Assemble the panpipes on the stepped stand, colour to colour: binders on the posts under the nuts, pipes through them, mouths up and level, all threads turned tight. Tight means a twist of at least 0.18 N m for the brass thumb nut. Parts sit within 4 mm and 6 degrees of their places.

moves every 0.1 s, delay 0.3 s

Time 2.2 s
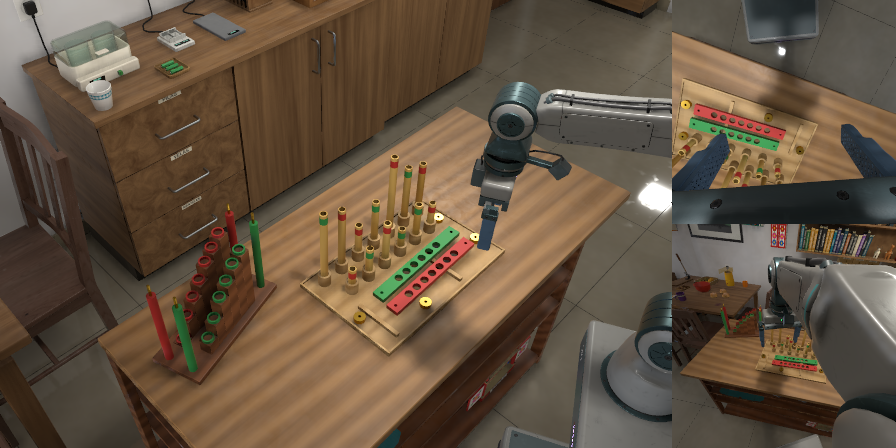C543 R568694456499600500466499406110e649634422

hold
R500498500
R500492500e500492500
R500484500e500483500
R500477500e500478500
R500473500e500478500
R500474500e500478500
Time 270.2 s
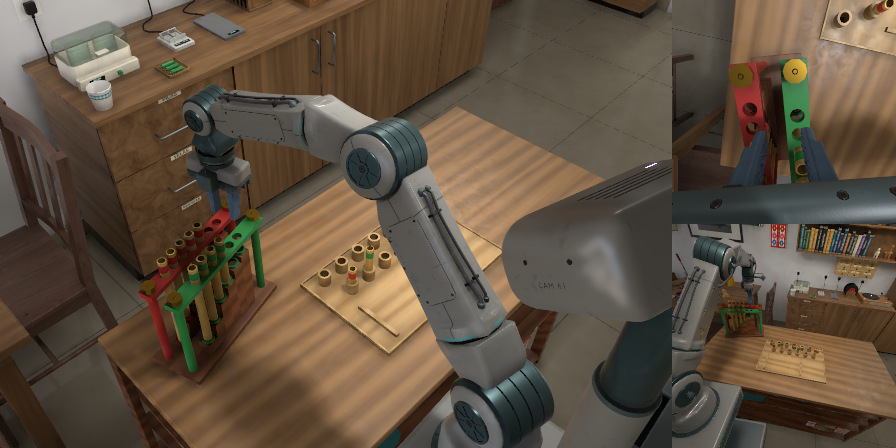C543 R454711482499600500588501453032e520634428

R551512513
R551513512
R550512512
R550512513
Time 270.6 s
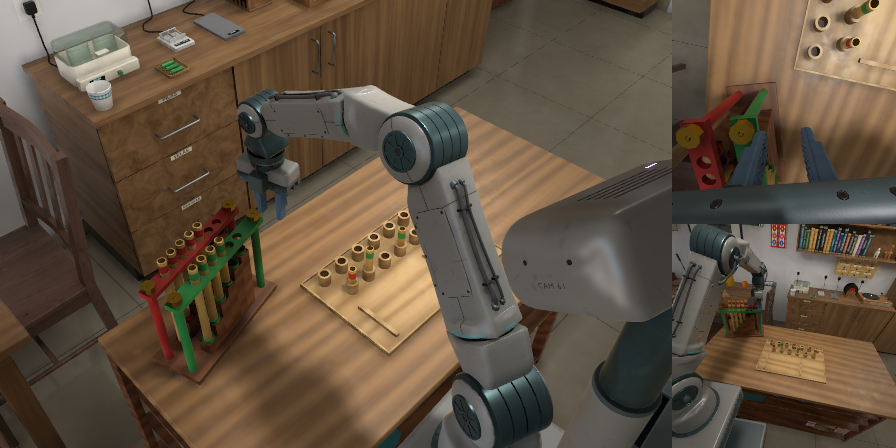C543 R475716488499600500588501453032e532628427

R550512513
R550515512
R549518512
R544526511
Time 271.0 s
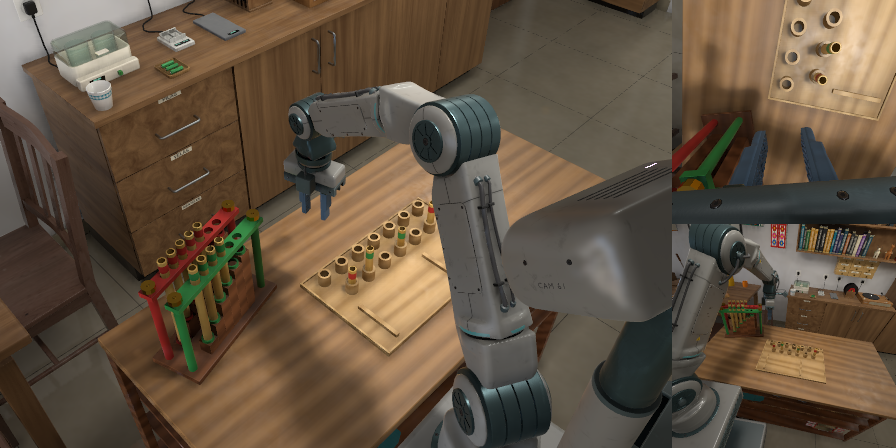C543 R497722493499600500588501453032e542626427

R538534510
R527542507
R518545505
R509538502
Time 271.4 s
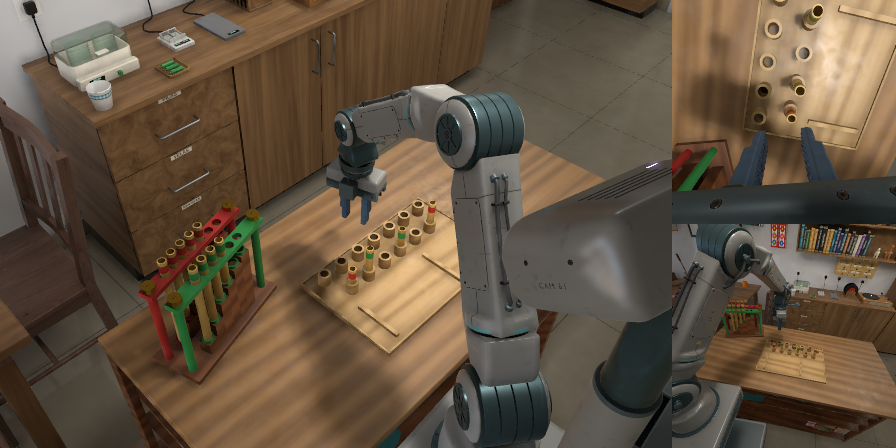C543 R516732498500600500588500453032e549627431

R503527500
R500514499
hold
hold
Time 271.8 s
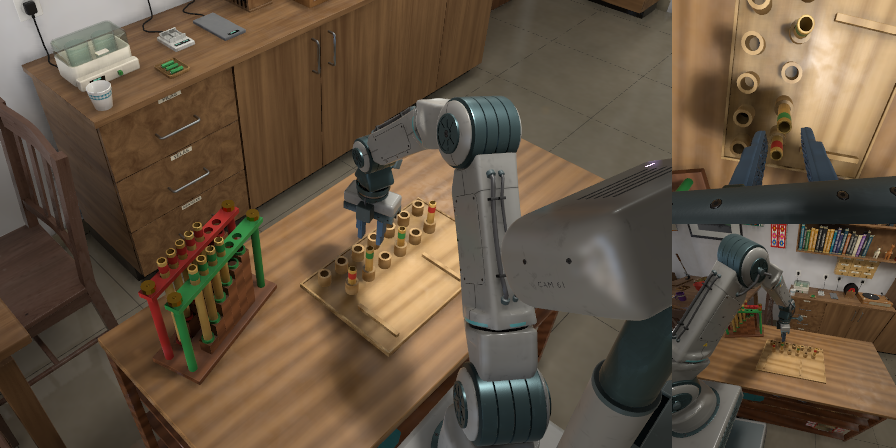C543 R521748499500600500588500453032e550633438

hold
R500508500
R500517500
R500523500
R500522500
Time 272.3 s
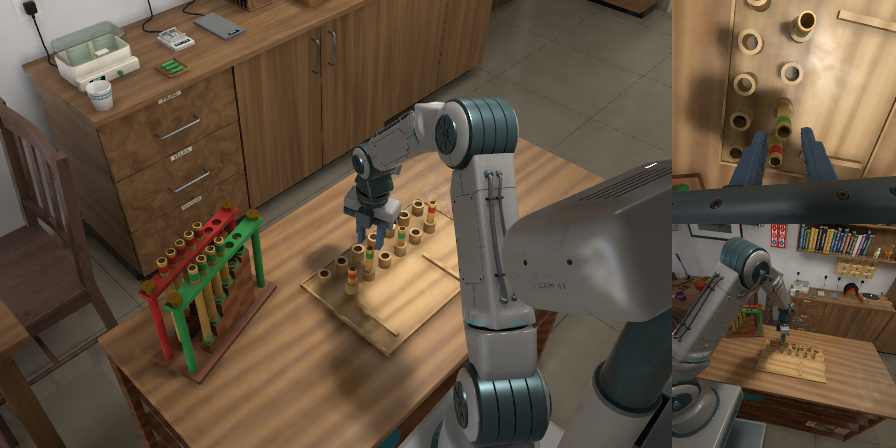C543 R521750499500600501588500453032e550634439

R500517499
R500510500
R500505500
hold
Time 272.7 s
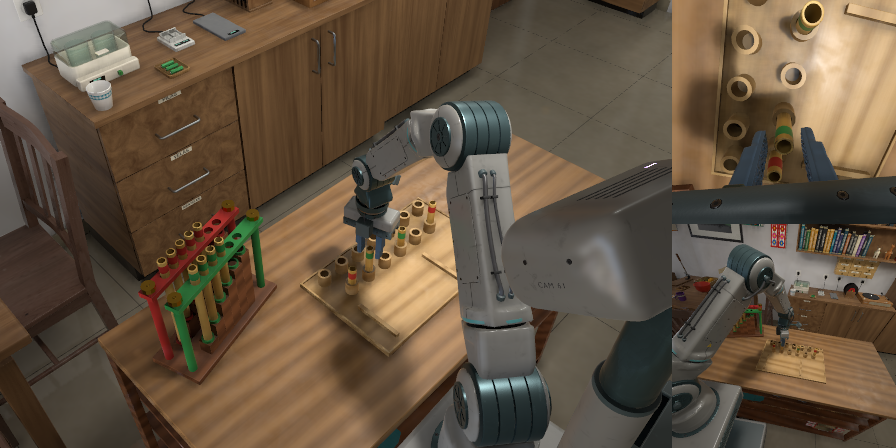C543 R521759499500600500588500453032e548638443

hold
R500499500500500500479
hold
hold
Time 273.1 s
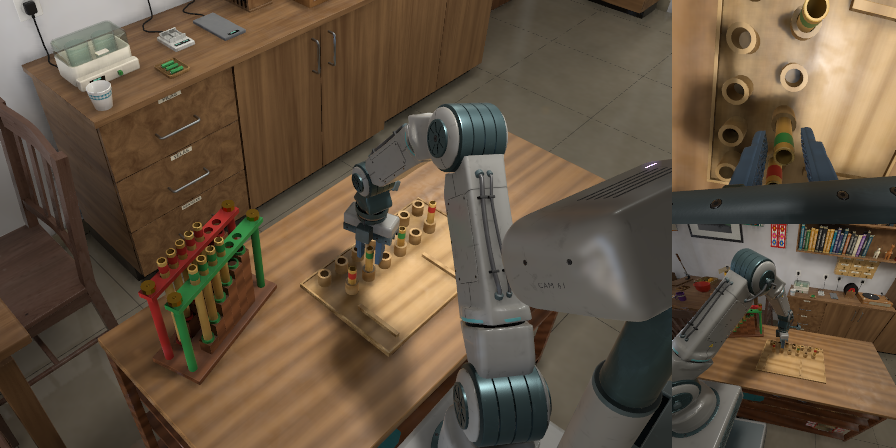C543 R521761499500600501588500453032e548639444

hold
R500498500
R500489500500500500494
R500477500
R497464498
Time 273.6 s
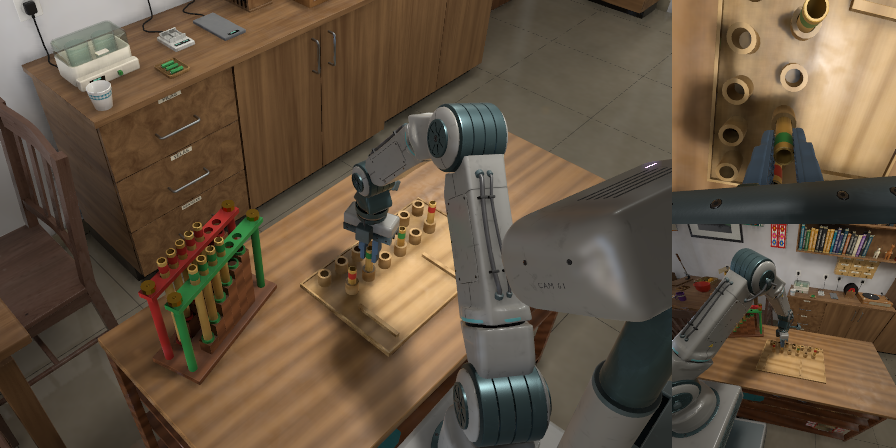C543 R521761499500600500588500453017e548639444

R492457497
R479458492
R466463488
R459468486
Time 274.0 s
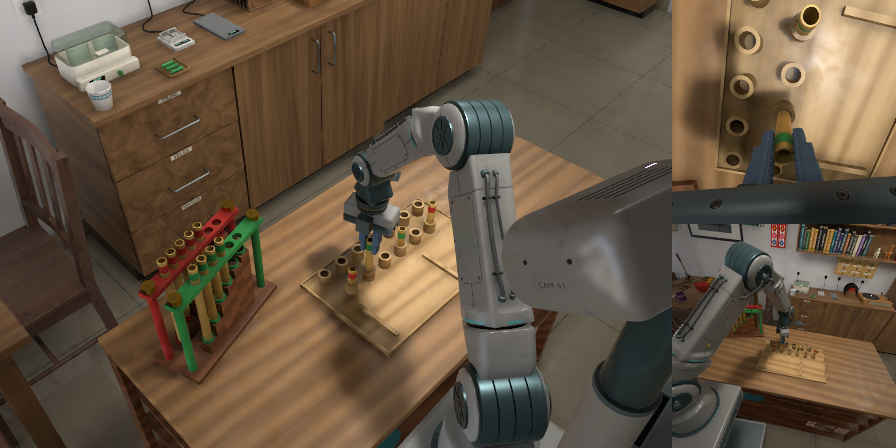C543 R520749498500600501588500453017e550632437

R457470485
R456471484
R456471484
R456471484
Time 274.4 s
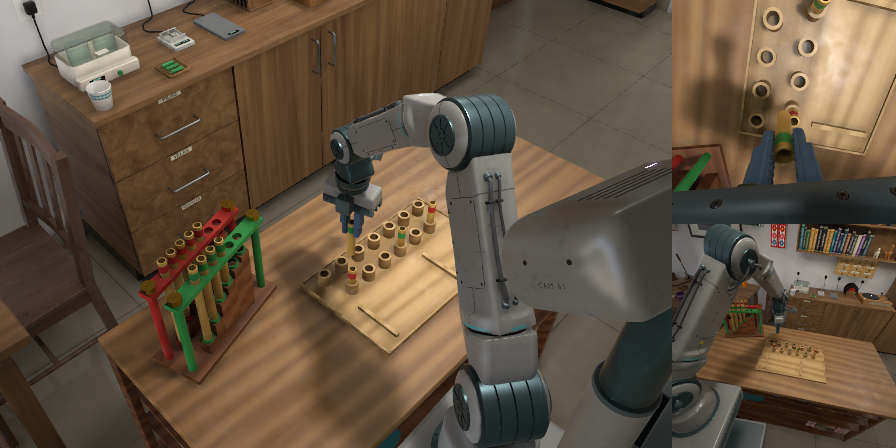C543 R506734493500600500588500453017e544627430

R457472484
R457472484
R457471485
R456471485
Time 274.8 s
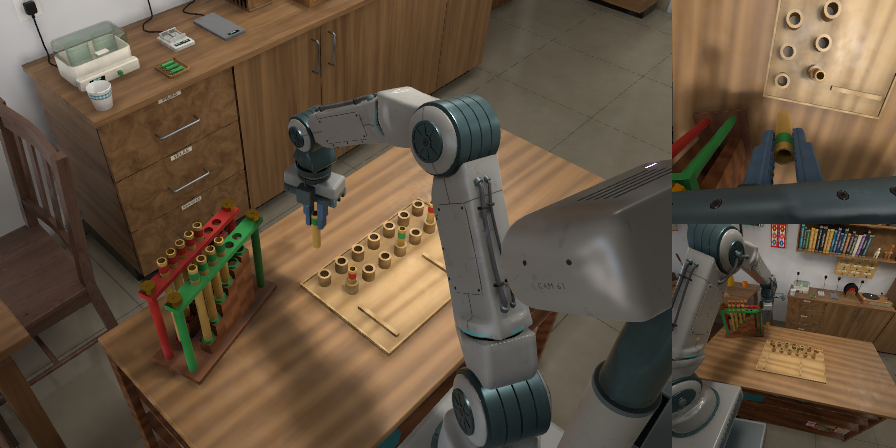C543 R487722487500600500588500453017e537625425

R456472485
R457472485
R459474485
R464483487
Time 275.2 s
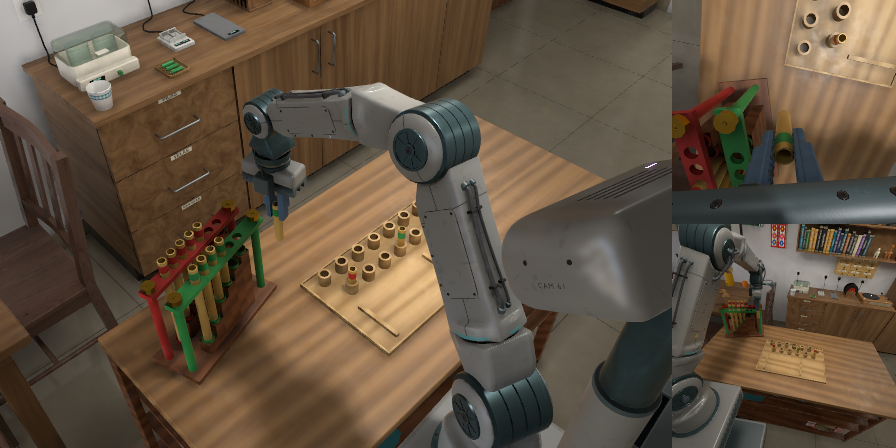C543 R468709480500600500588500453017e529626423

R472496490
R483509495
R493516498
R499513499
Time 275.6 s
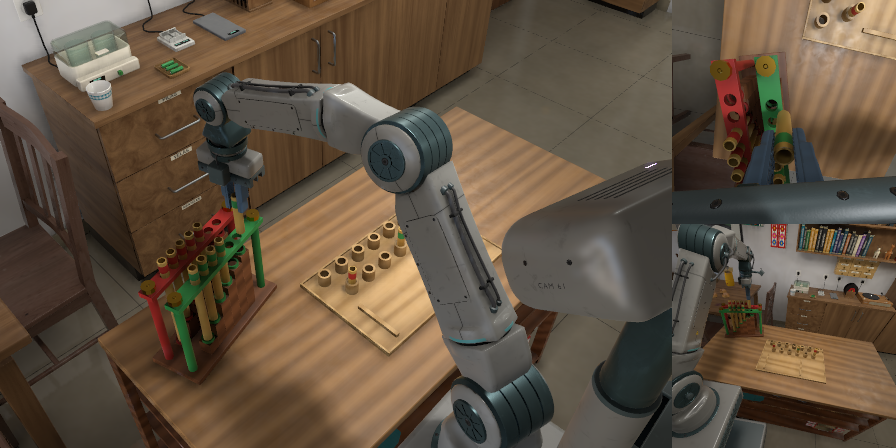C543 R452700474500600500588500453017e521630422

hold
hold
hold
R500504500
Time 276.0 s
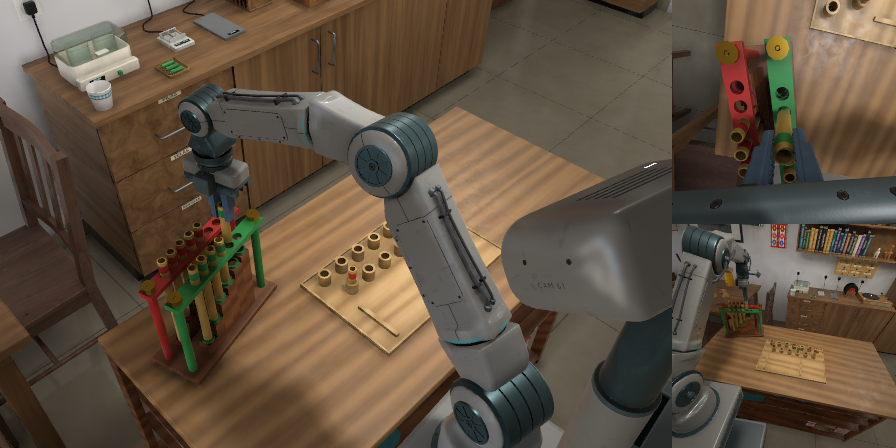C543 R449705473500600500588500453017e520631423

R500508500
R500511500
R500512500501500500500
R500519500
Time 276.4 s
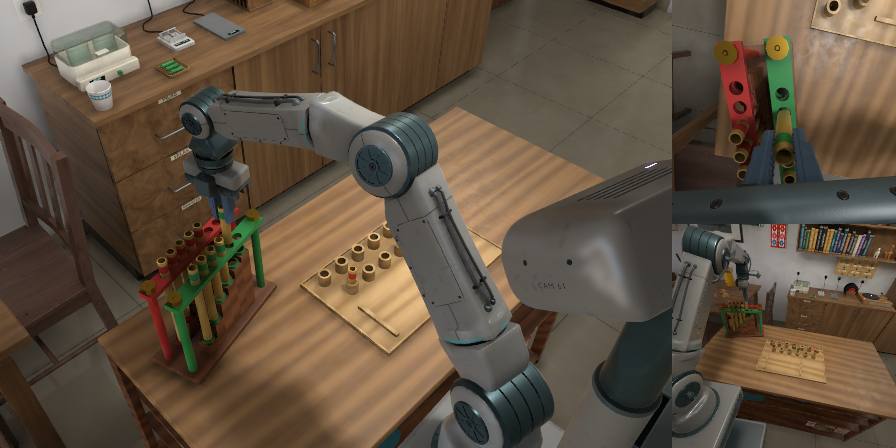C543 R449707473500600500588500453017e519631423

R500525500
R500525500
R501520500
R501514500
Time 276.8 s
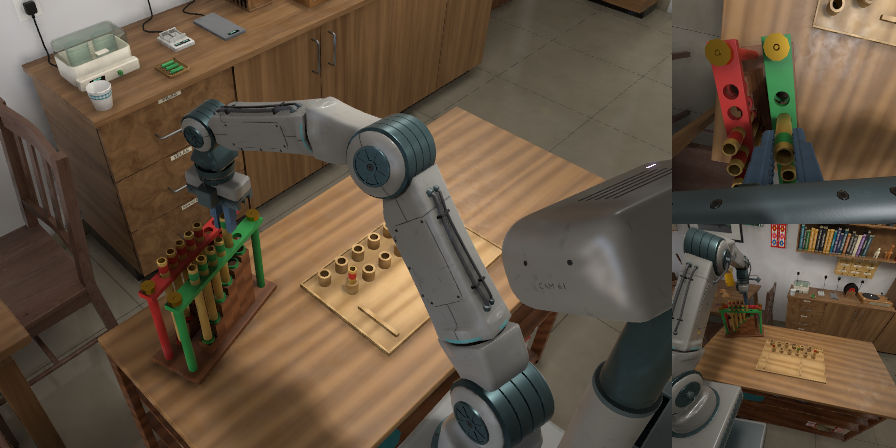C543 R449716473500600501588501453017e519633424

R501510500
R500506501
hold
hold
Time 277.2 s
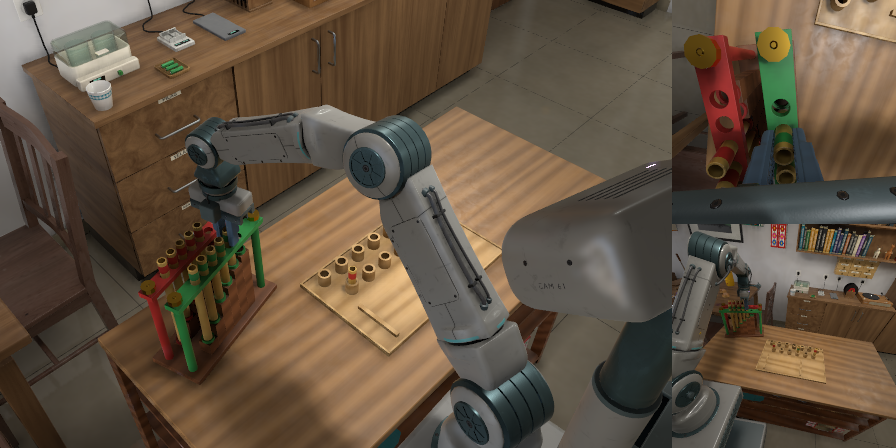C543 R449722473500600501588501453017e518634426

R500501500500500500510
hold
hold
R500499500
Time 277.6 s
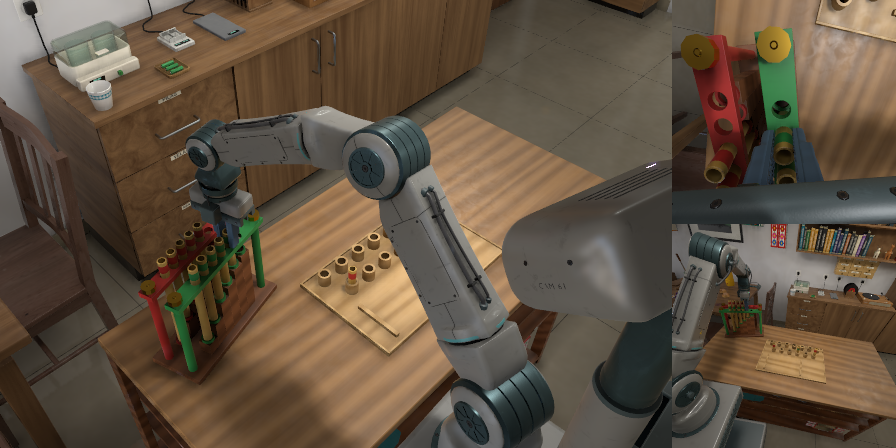C543 R449722473500600501588501453027e518634426

R500492500
R500481500
R503471502500500500506
R507467504
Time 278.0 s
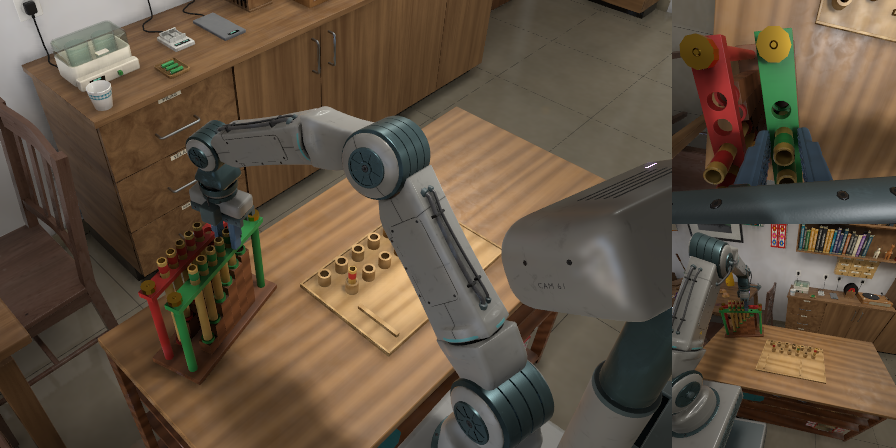C543 R449721473500600501588501453026e518634426

R517474510
R530491517
R542507524
R546514527
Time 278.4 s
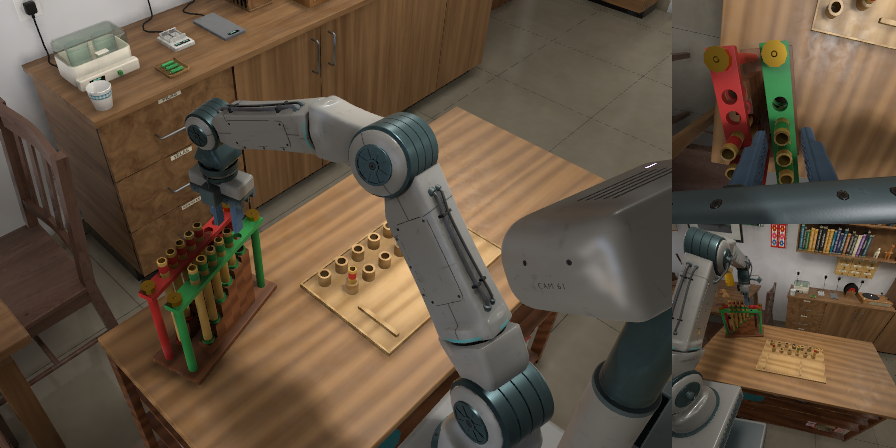C543 R452709475500600501588501453032e521631424

R547515528
R547515528
R548515527
R548515527
